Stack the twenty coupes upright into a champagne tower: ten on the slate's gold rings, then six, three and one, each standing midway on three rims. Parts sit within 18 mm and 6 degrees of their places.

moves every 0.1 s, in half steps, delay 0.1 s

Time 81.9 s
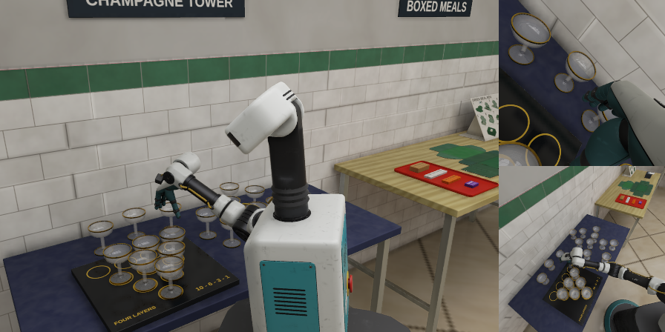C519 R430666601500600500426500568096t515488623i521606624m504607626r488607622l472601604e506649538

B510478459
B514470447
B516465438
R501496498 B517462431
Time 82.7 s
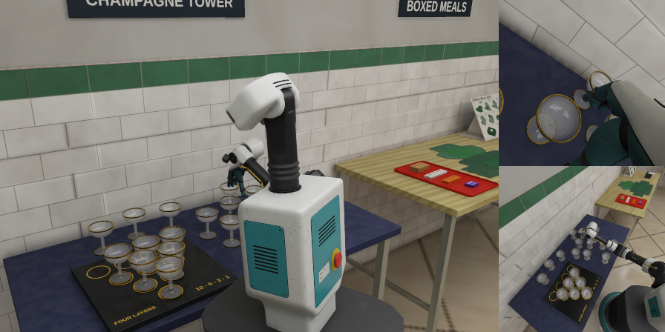C519 R500667657500600500456500590096t515488623i521606624m504607626r488607622l472601604e547648570

B514467440
B512473451
B509480463
B506488477
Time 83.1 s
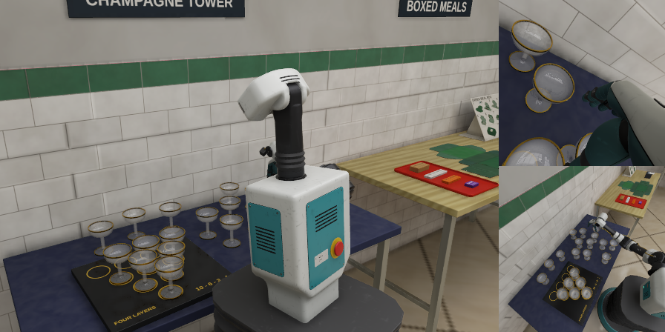C519 R534667672500600500470500595096t515488623i521606624m504607626r488607622l472601604e568649579

hold
hold
hold
hold
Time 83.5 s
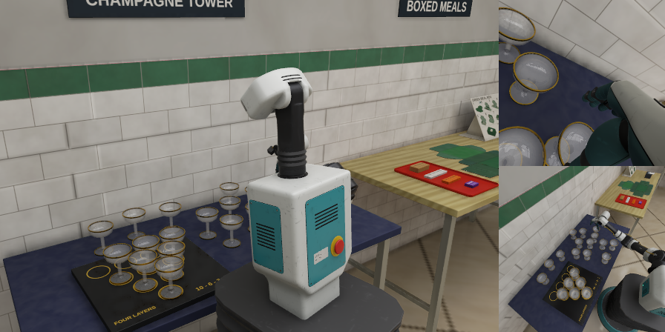C519 R537666672500600500471500596096t515488623i521606624m504607626r488607622l472601604e569649579

hold
hold
hold
hold
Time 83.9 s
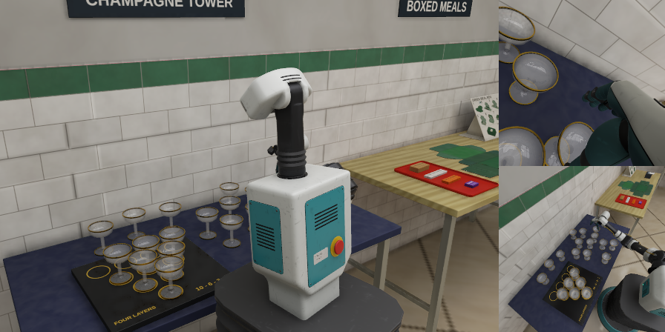C519 R537667673500600500471500596096t515488623i521606624m504607626r488607622l472601604e569648579

hold
hold
R501498498
R510504503
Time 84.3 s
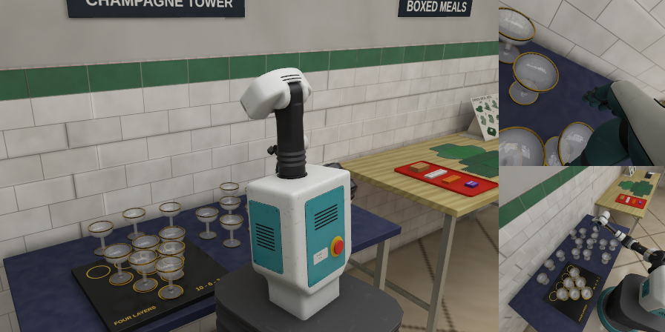C519 R537667673500600500471500596096t515488623i521606624m504607626r488607622l472601604e569649579

R521510506
R525512507500498500500
R522510508
R513504503
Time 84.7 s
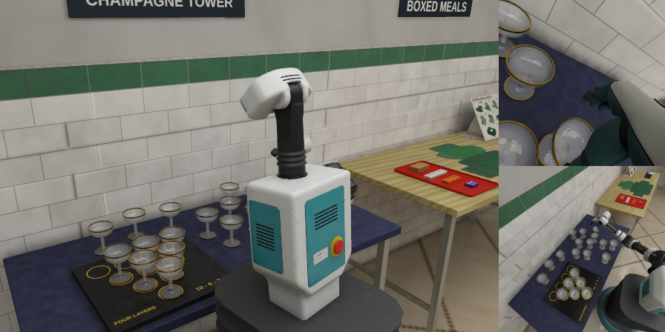C519 R542670675500600500470500596096t515488623i521606624m504607626r488607622l472601604e572648579

hold
R500496497
hold
R501498498
R513510503
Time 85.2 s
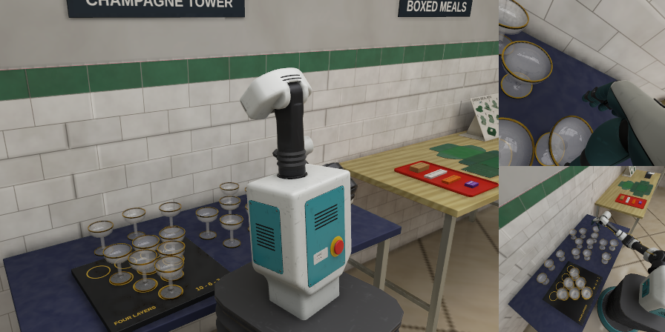C519 R542670675500600500470500596096t515488623i521606624m504607626r488607622l472601604e572648579

R522524508500498500500
R521538506
R512542502
R504536498
